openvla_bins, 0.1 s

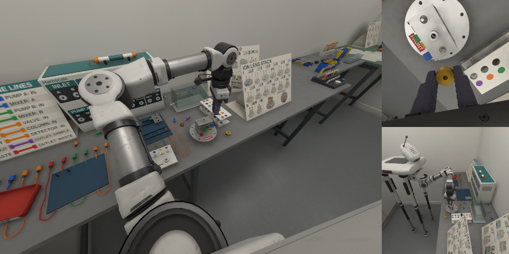R 111 -77 573, 0 70 71, -10 -71 70, 24. Base. Camera 505, 0 -70 -71

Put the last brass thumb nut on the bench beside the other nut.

139 128 128 128 137 138 1 128 128 128
